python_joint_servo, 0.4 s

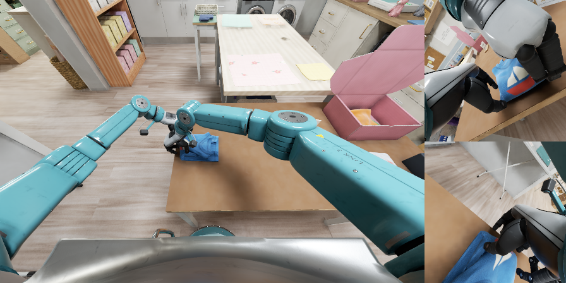R joints 76 -8 -92 57 84 -55 -27, 457 136 843, 0 -18 -98, 2 98 -18, 22, tips 15 21 124, 15 73 125, 6 43 75. L joints 55 26 -48 61 93 -65 -73, 560 133 841, 8 -18 -98, -12 98 -19, 22, tips 15 -21 125, 15 -72 125, 7 -44 74. Torso joints 320. Base. Head 0 54. Camera 136 0 1366, 58 0 -81, 0 -100 0
right.servo_j([1.323, -0.137, -1.609, 0.991, 1.465, -0.962, -0.476])
right.gripper.move(0.022)
right.move_thumb(0.015, 0.021, 0.124)
right.move_index(0.015, 0.073, 0.125)
right.move_middle(0.006, 0.043, 0.075)
left.servo_j([0.954, 0.460, -0.844, 1.071, 1.619, -1.126, -1.279])
left.gripper.move(0.022)
left.move_thumb(0.015, -0.021, 0.125)
left.move_index(0.015, -0.072, 0.125)
left.move_middle(0.007, -0.044, 0.074)
torso.move(0.320)
base.move(0.000, 0.000, 0.000)
head.move(-0.001, 0.949)

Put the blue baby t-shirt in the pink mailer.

right.servo_j([1.319, -0.140, -1.609, 0.979, 1.468, -0.959, -0.485])
right.move_middle(0.006, 0.044, 0.074)
left.servo_j([0.959, 0.452, -0.845, 1.053, 1.624, -1.138, -1.303])
left.move_thumb(0.015, -0.021, 0.124)
